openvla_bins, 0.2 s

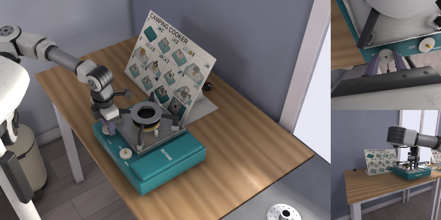R -199 62 1354, 2 71 70, 58 56 -59, 40. Base. Camera 1089, -1 -72 -70

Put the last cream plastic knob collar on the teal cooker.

128 128 129 128 128 128 70 128 128 128
